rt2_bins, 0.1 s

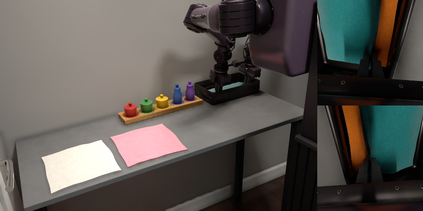R 530 -243 37, 16 0 -99, 99 -1 16, 4. L 532 -58 38, 16 0 -99, -99 1 -16, 4. Base. Camera -655 836 646, 83 -39 -41, -45 -89 -7

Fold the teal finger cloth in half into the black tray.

0 128 128 128 128 128 128 208 128 128 128 128 128 128 208 128 128 128
